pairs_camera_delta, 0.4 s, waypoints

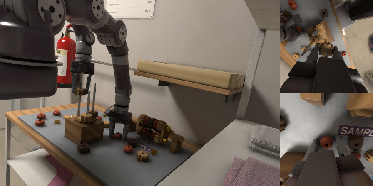R -104 203 885, -14 97 19, 92 20 -35, 60. L -257 -11 808, -11 99 5, -95 -9 -29, 46. Base. Camera 405, 14 -97 -19

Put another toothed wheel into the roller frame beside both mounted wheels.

L: position x=-4 y=+29 z=+5 rotation rx=+0.1 ry=+0.0 rz=-0.2 grip=-4 | base forward=+0 left=+0 turn_left=+0.0
